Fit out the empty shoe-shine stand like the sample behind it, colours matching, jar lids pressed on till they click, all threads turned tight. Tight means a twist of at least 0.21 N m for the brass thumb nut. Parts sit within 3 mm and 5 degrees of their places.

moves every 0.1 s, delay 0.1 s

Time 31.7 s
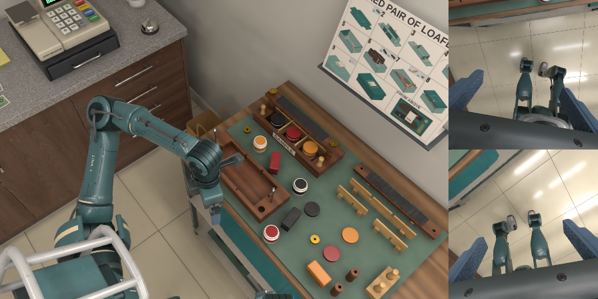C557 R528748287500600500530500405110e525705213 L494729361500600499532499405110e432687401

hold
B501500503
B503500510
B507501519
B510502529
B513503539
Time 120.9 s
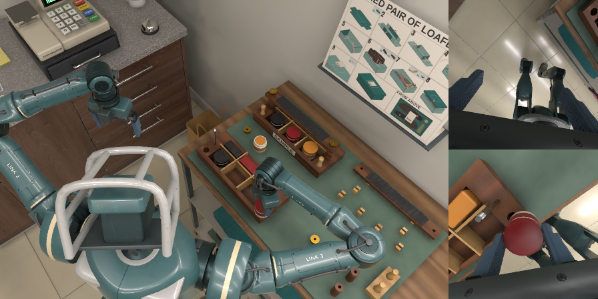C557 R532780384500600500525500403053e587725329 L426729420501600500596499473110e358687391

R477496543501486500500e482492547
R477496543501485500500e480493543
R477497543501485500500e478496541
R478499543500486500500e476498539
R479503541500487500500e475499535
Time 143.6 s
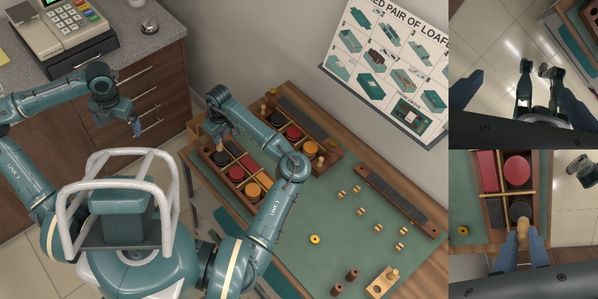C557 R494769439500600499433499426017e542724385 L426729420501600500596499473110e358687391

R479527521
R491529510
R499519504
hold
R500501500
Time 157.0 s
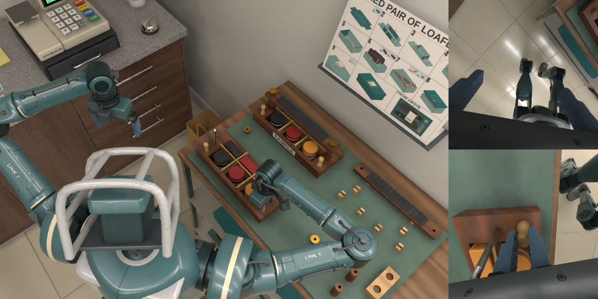C557 R534792387499600500433499426017e587737333 L426729420501600500596499473110e358687391

hold
hold
R500501500500500500512
hold
hold
hold
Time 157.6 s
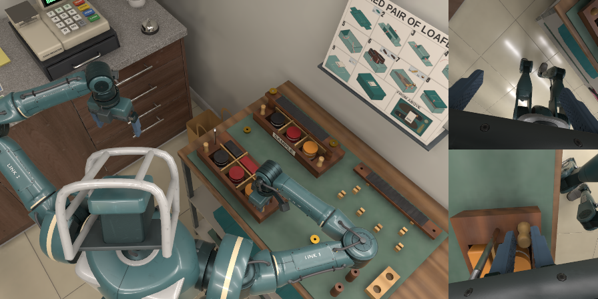C557 R534792387499600500433499426027e587737333 L426729420501600500596499473110e358687391

R500491500
R500475500e501489500
R500461499500500500516e500483500 Le501500500
R500452498
R504453494500501500500
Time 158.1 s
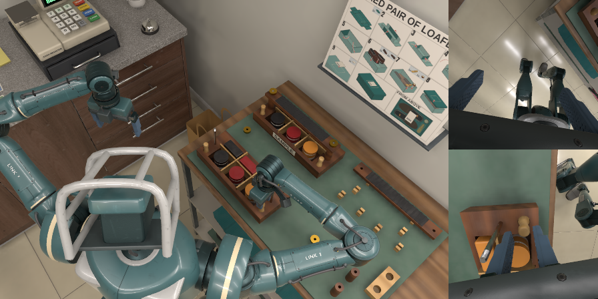C557 R534783387499600500433500426033e587733333 L426729420501600500596499473110e358687391

R512460486500502500500
R521477475500503500500
R528497466500504500500
R533509461499504500500
R534512459499504500500
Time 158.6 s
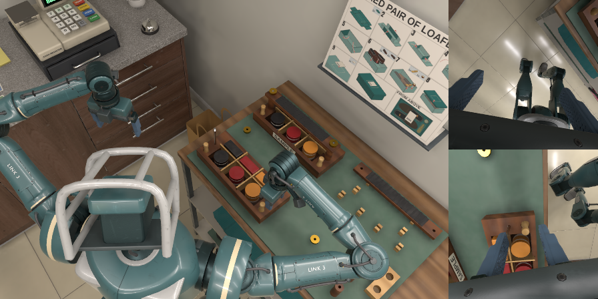C557 R542767376499600501430500429045e589729319 L426729420501600500596499473110e358687391

R534512460500505500500
R534512460500505499500
R533513459499504499500
R533513459499504500500e475509445 Le500500500
R534512460499505500500
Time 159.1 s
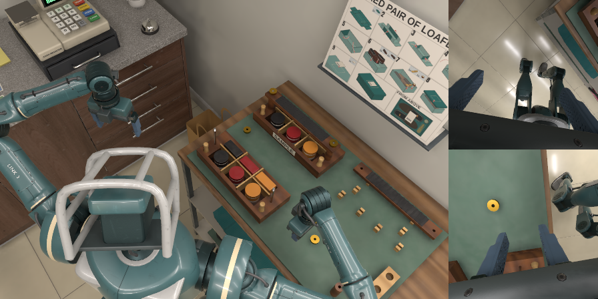C557 R561773354500600501424500435045e582733283 L426729420501600500596499473110e358687391

R534512460500505499500
R533512459499505499500
R533512459499505500500e470504468
R531512464500504500500e474506475
R526511470500503499500e479503481
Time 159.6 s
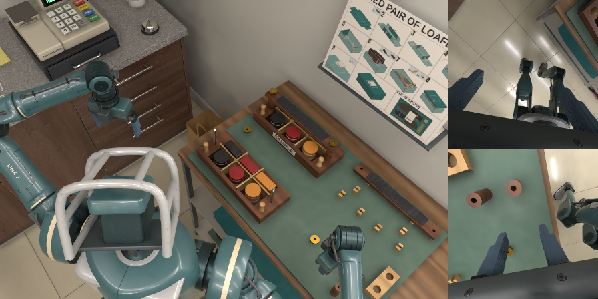C557 R580780332500600500418500442045e566737259 L426729420501600500596499473110e358687391

R517507479499502499500e488501490
R507502491
R502500498500501500500
hold
hold
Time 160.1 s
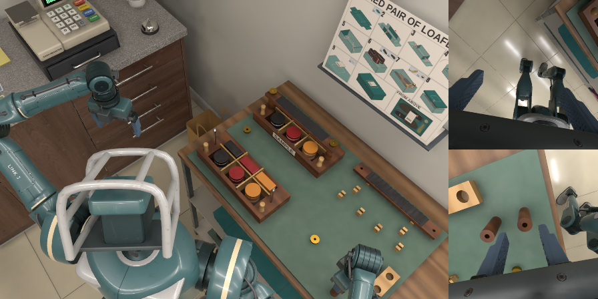C557 R588783323500600500416500445045e559738254 L426729420501600500596499473110e358688391

R499512500
R498525500
R499529500
R500528500e500502501
R500527499e500503501
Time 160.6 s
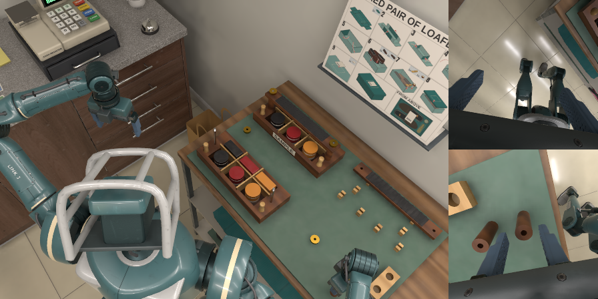C557 R587792323500600500416500445045e559737253 L426729420501600500596499473110e358688391

R500523500e500502500
R500513500
R500504500
hold
R500500500499500500460
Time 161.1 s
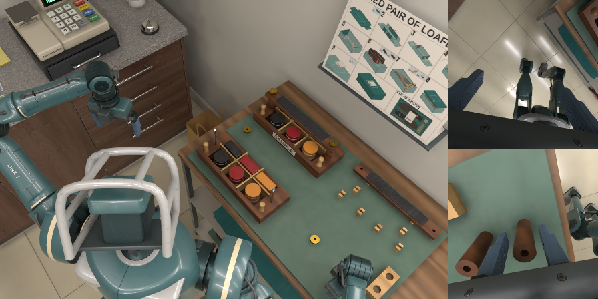C557 R587801323500600500416500445045e559738253 L426729420501600500596499473110e358687391

R500500500499500500460
R500500500500500500460
hold
hold
hold
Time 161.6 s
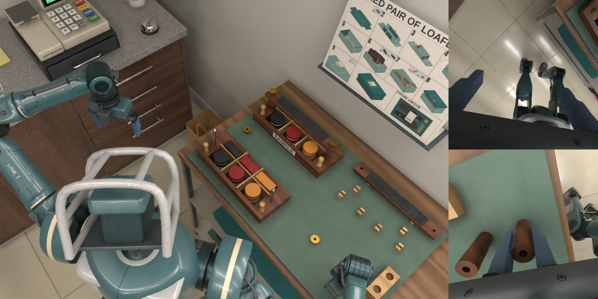C557 R587801323500600500416500445025e559738254 L426729420501600500596499473110e358687391

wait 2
R499483501
R497467504e501500501
R489464517501500500500e509500507
R480468530e519501516
R474473537501500501500
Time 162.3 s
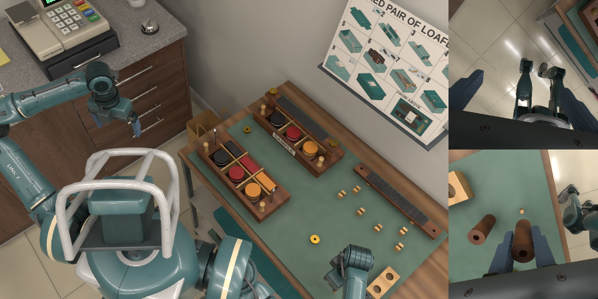C557 R582787330500600501416500445025e563738257 L426729420501600500596499473110e358687391

R472478541
R471480542501500501500
R470480543501500501500
R470480543502500502500
R471480542
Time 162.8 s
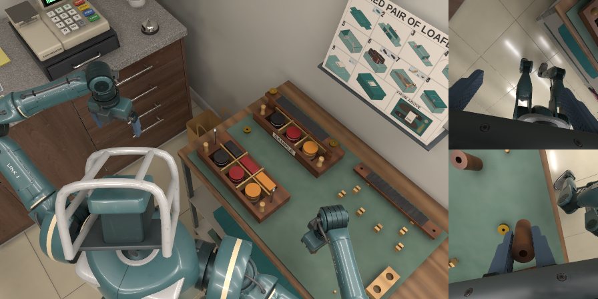C557 R566775352498600502416500445025e580735278 L426729420501600500596499473110e358687391

R471480542502500501500
R471480542502500501500
R471480542502500501500
R471480542
R470481542502500501500
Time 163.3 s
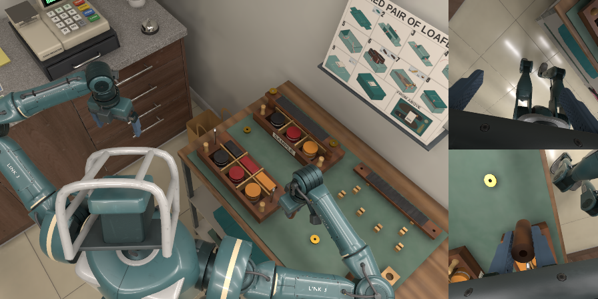C557 R550764375497600505416500445025e589730310 L426729420501600500596499473110e358687391

R470482542e497485556
R470487543502500501500e492483553
R469493544502500501500
R469498545502500502500
R469500545
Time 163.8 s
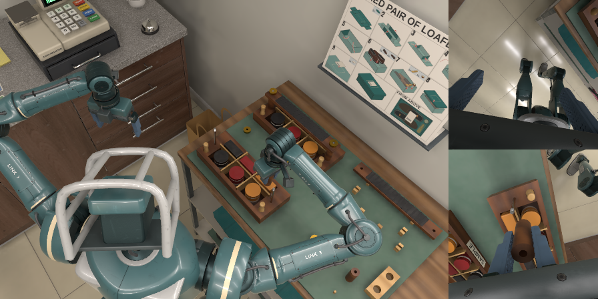C557 R535758397495600507416500446025e586724335 L426729420501600500596499473110e358687391

R469501544502500501500
R469501544
R469500545502499501500
R469500545502499501500
R469501545502500501500
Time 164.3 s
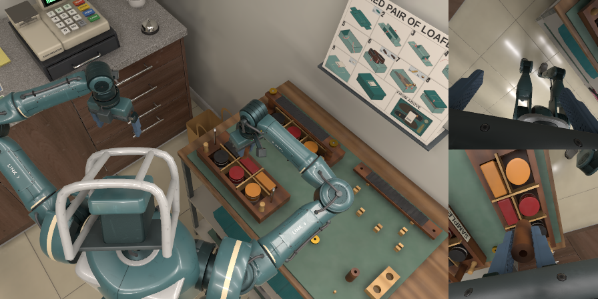C557 R515758423493599509416499445025e569721365 L426729420501600500596499473110e358687391

R469501545503500501500
R469501545
R471502543502500501500
R477509534
R485515524502500501500
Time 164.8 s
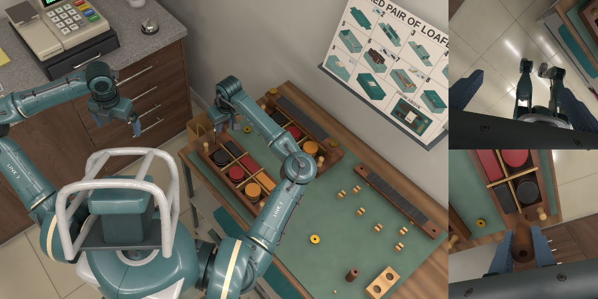C557 R500759445491599511416499445025e552720379 L426729420501600500596499473110e358687391

R494511512
R499504503
hold
hold
hold
R499502501
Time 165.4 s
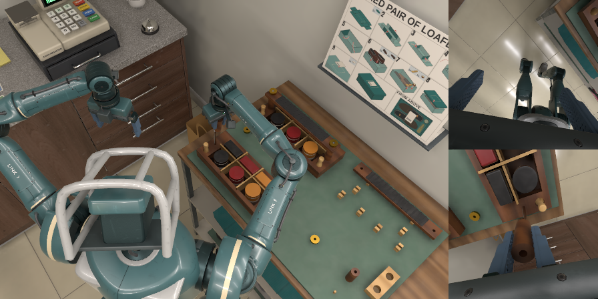C557 R497763449490599513416499445025e547722383 L426729420501600500596499473110e358687391

R498504502500500499500
R498504503
R498504503
R498504502
R497505502
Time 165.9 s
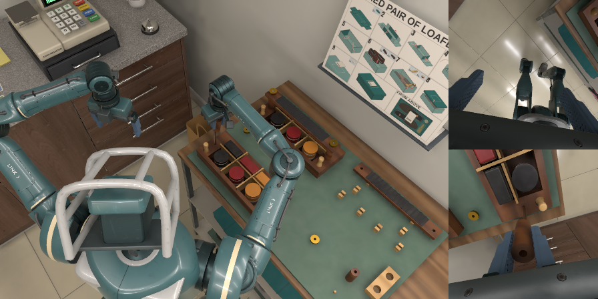C557 R496765450491599513416500445025e545723384 L426729420501600500596499473110e358687391

R498505502500500499500
R498504502
R498502503
R498502504
R498502504
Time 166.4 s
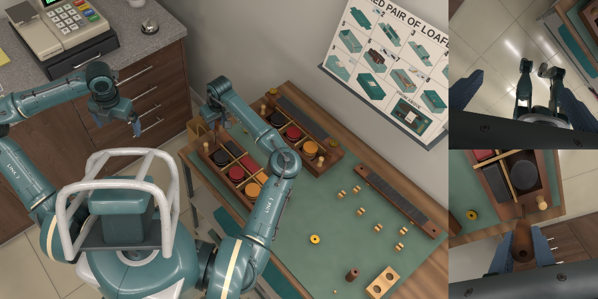C557 R494767452492599513416500445025e543723385 L426729420501600500596499473110e358687391

R498503504
R499502502498500499500
R500502501498500499500
R500504500497500498500
R501505498497500498500
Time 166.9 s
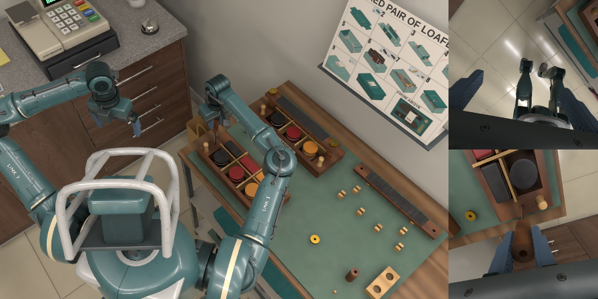C557 R494768453494599510416500445025e540723386 L426729420501600500596499473110e358687391

R501505498498500498500
R502505498498500498500
R502505498497500498500
R502505498496500498500
R501505499496501498500
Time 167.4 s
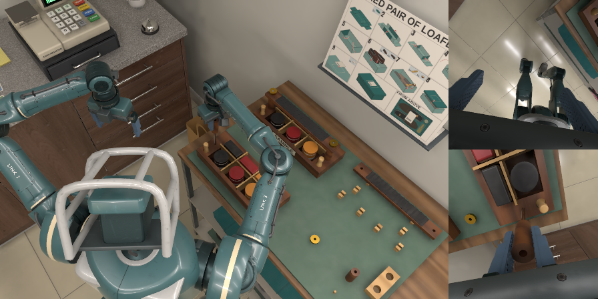C557 R494770452497600506417500445025e537724387 L426729420501600500596499473110e358687391

R500504500496501497500
R500504501496500497500
R500503501497500498500
R500502501498500499500
hold
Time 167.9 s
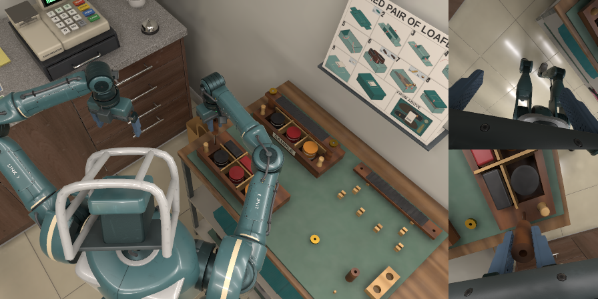C557 R494772453501600500416500445025e532724389 L426729420501600500596499473110e358687391

hold
R500502500
R500513500
R500524500
R500531500
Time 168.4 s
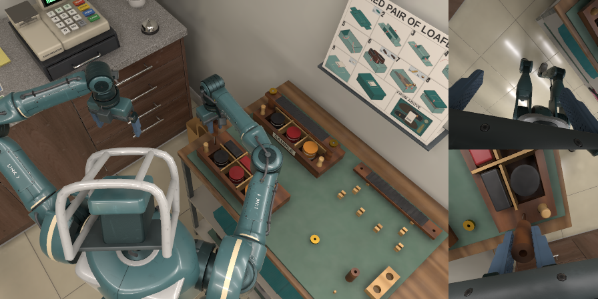C557 R494776453501600500416500445025e532726389 L426729420501600500596499473110e358687391

R500532500
R500529500
R500525500
R501515500
hold
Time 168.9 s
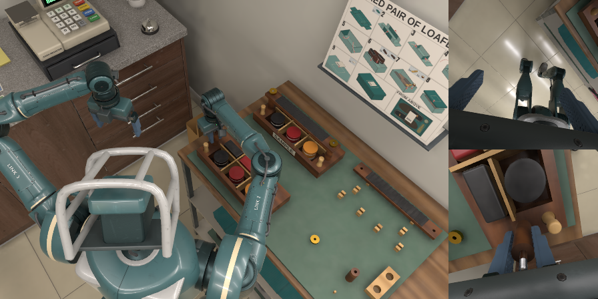C557 R494791453501600499416500445025e533733389 L426729420501600500596499473110e358687391

R501501500
hold
hold
R500500500
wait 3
R500500500500500500510
R500500500500500500509
hold
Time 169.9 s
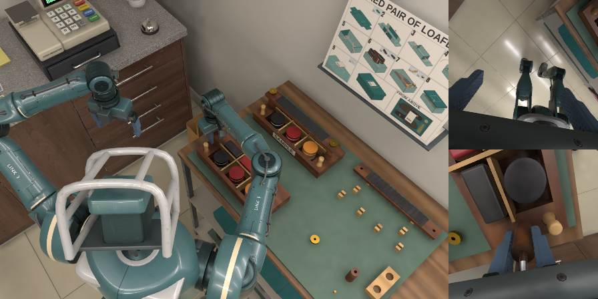C557 R494791453500600499416500446032e533734389 L426729420501600500596499473110e358687391

R500500500
R500494500
R500479500
R501464499
R502454497
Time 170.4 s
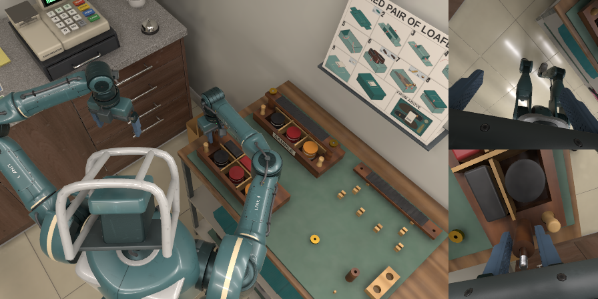C557 R494787453501600499416500445034e533732389 L426729420501600500596499473110e358687391

R508457490500500500510
R521472477
R532488466
R536497461
R535500459
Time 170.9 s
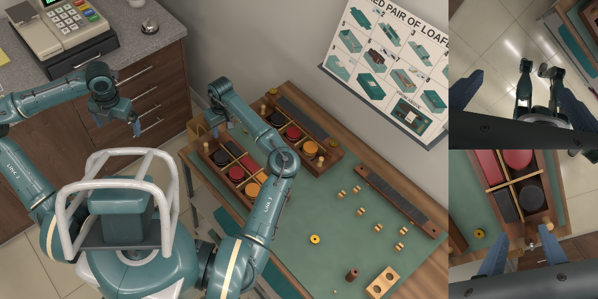C557 R502769444501600500416501445044e546723383 L426729420501600500596499473110e358687391

R535501459
R536501460
R536501460
R536501459
R536501459
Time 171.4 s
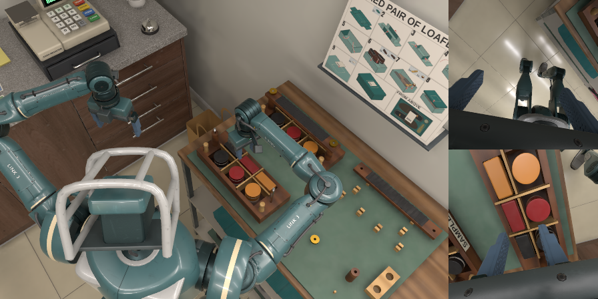C557 R522769422501600500416501445044e570725365 L426729420501600500596499473110e358687391

R536501460
R535501460
R535501460
R536501460
R536502460
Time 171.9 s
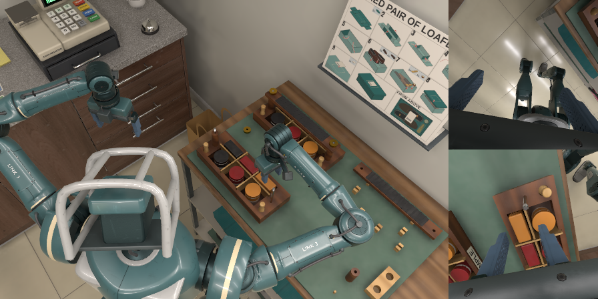C557 R544769398501600500416501445044e586728334 L426729420501600500596499473110e358687391

R535505460
R535508460
R535509461500500500500
R535509461
R535509460
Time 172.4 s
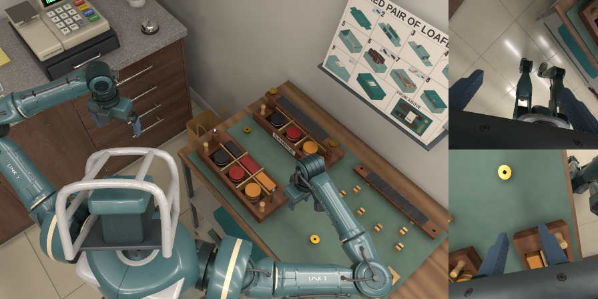C557 R563773376500600500416501445044e588732303 L426729420501600500596499473110e358687391

R535510460
R535510461e486505454
R534510461e483507458 Le501501501
R534509460e481506461
R535509460e480504464
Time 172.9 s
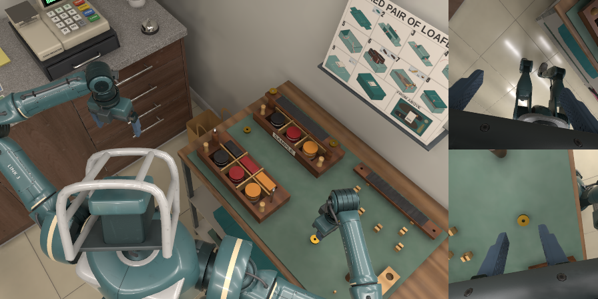C557 R581778356500600500416501445044e582735282 L426729420501600500596499473110e358688391

R535510460e481504471
R533509463
R527507469500500500500
R520506477
R510503489
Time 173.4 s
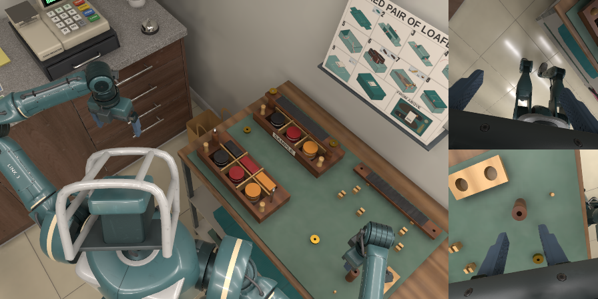C557 R599782336500600501416501446044e572736266 L426729420501600500596499473110e358688391

hold
hold
hold
hold
R499512501499500501500
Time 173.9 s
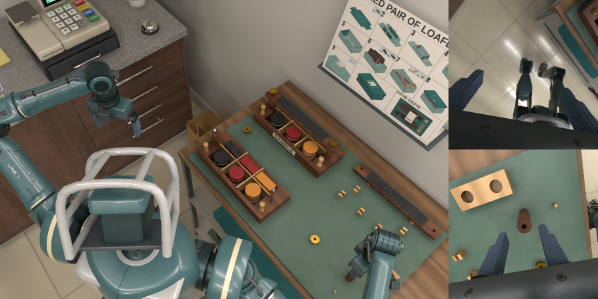C557 R601783333501600500416501446044e571736265 L426729420501600500596499473110e358688391

R499525502
R499530501e500501500
R500529500e500504501
R500526500
R500522500
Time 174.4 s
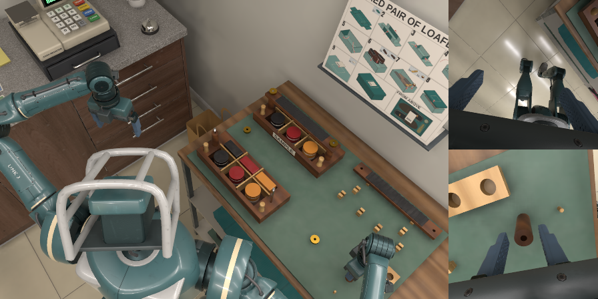C557 R601796334499600499416499446044e571736265 L426729420501600500596499473110e358688391

R500514499
hold
hold
R500499500500500500460
R500500500500500500460
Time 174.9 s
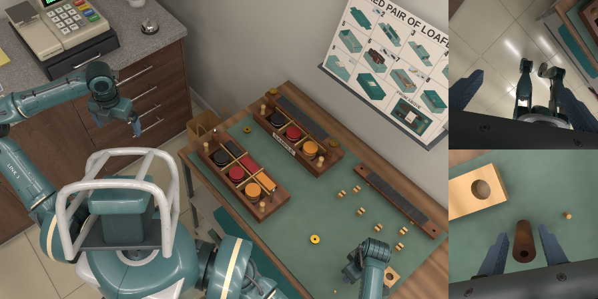C557 R601801334500600499416499446044e571736265 L426729420501600500596499473110e358688391

R500500501500500500460
R500500500500500500466
R500500500
hold
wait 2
R499484501
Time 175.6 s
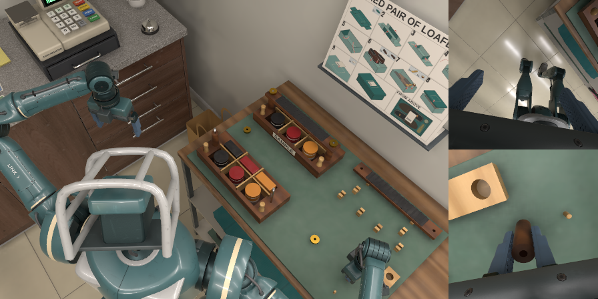C557 R601801334499600500416499446025e571736265 L426729420501600500596499473110e358688391

R497468503
R487464513501500500500e502502502
R476468524502500501500e508503511
R469473531502500502500e512500515
R466478534502500502500e515498521
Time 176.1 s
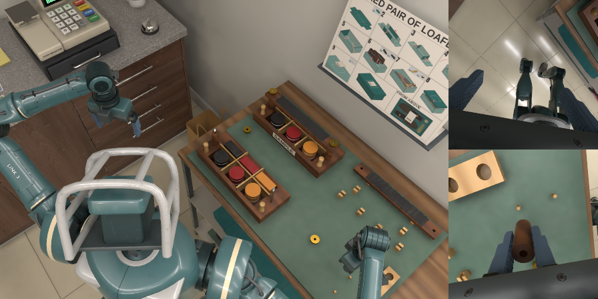C557 R595787339499600501416500445025e573737267 L426729420501600500596499473110e358687391

R465480535502500502500e516500523
R465480536503500502500
R465480536503500502500
R464480535503500502500
R464480535503500502500
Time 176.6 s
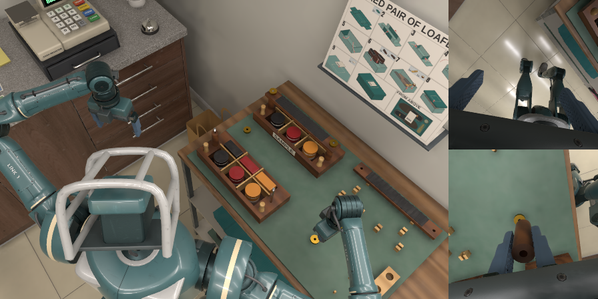C557 R574774360496600506416500446025e583734285 L426729420501600500596499473110e358688391

R465480535502500502500
R465480535502500502500
R465480535503500502500
R465480535503500502500
R466483534503500502500
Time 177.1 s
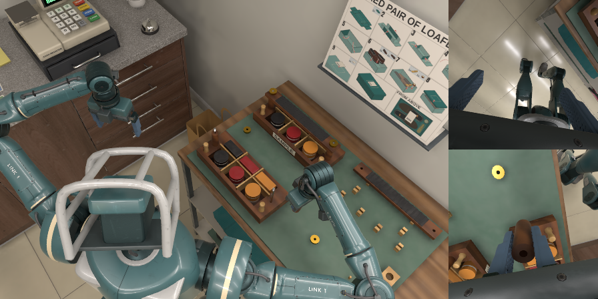C557 R554763379493599510416499446025e589729311 L426729420501600500596499473110e358688391

R473496526e499491534
R483508517e499495519
R493508508
hold
R500500500501500500500
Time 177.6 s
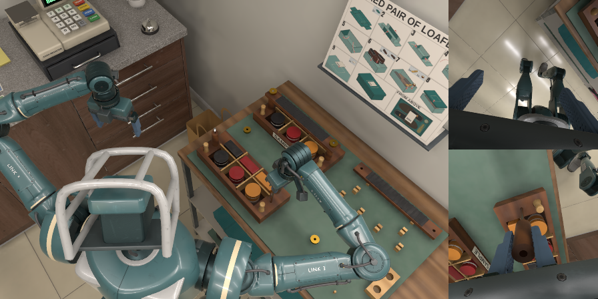C557 R544763389491599512416499445025e588727321 L426729420501600500596499473110e358688391

hold
R500501500
R500502501
R500504502
R499505503
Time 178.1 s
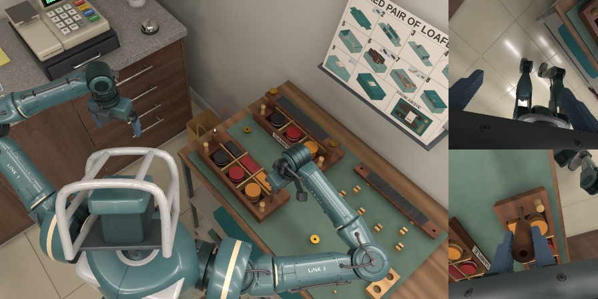C557 R544763389491599513416499445025e588727321 L426729420501600500596499473110e358688391

R499505504501499501500
R499504504
R500504503
R499504503
R499504503
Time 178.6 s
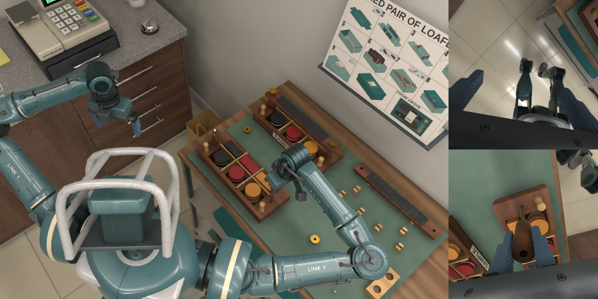C557 R543766391490599513417499445025e588728322 L426729420501600500596499473110e358688391

R498503503
R498502503
R498502504
R498502504
R498502502499500499500
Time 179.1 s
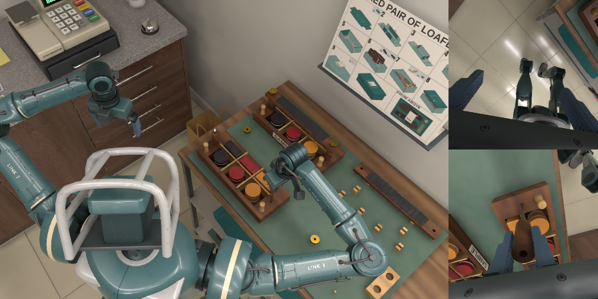C557 R542767393490599513417499445025e588728324 L426729420501600500596499473110e358688391

R499503501498500498500
R500504500497500498500
R501505498497500498500
R501505498498500498500
R501505498498500499500
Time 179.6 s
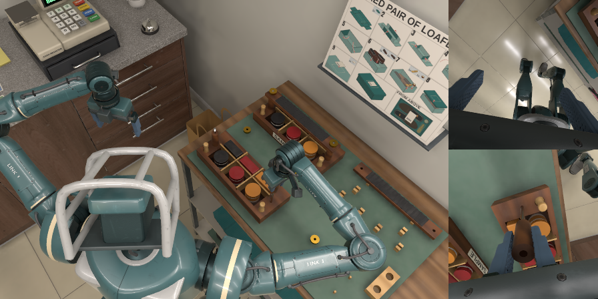C557 R542769393493599509417499445025e588728327 L426729420501600500596499473110e358688391

R501505498497500498500
R501504498496500498500
R500504499496500498500
R500504500496500498500
R499504501496501498500
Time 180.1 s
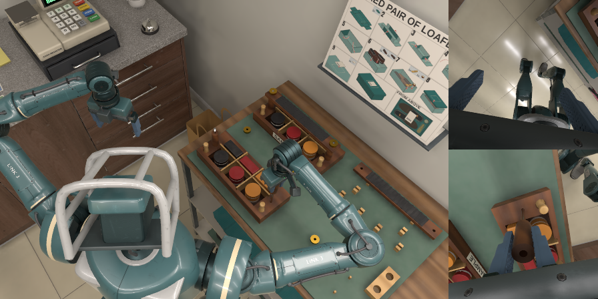C557 R542771393496600505417500445025e587728330 L426729420501600500596499473110e358688391

R499503501497501498500
hold
hold
R500513500500500500500
R500526500
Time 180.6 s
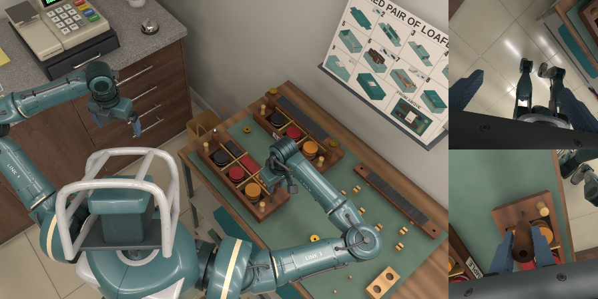C557 R542772393499600501416500445025e587729333 L426729420501600500596499473110e358688391

R500532500
R500532500
R500528500
R500523500500500500500
R500514500
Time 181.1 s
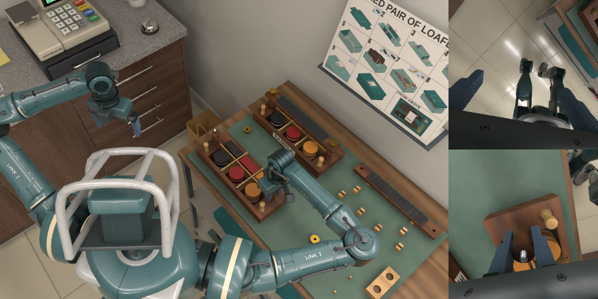C557 R542787393499600501416499445025e587733332 L426729420501600500596499473110e358688391

R500505500
hold
hold
R500500500
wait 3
R500500500500500500510
